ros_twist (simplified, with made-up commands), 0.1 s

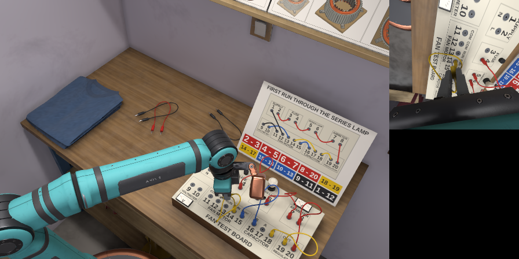R 256 -402 164, -1 -17 -99, 100 -5 0, 10. Camera -350 -359 1153, 66 6 -75, 9 -100 -1

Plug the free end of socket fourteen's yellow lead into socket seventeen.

twist: {linear: {x: -0.074, y: -0.071, z: -0.004}, angular: {x: -0.38, y: -0.04, z: 0.57}}
gripper: {position: 0.000}
